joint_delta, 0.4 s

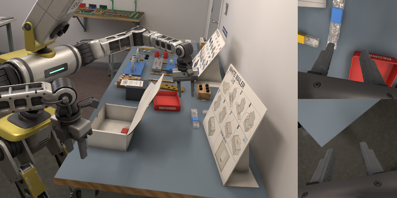R joints 113 60 -102 110 110 -86 -38, 408 -226 139, 1 18 -98, 100 -3 0, 44. L joints 117 64 -115 87 95 -84 -44, 490 413 118, 14 7 -99, -89 -42 -16, 46. Torso joints 357. Base. Camera 936 -789 677, -42 80 -43, 87 49 7

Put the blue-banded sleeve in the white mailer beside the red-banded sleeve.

R500500500500501500500500 L439412511412498550509500 B500500500
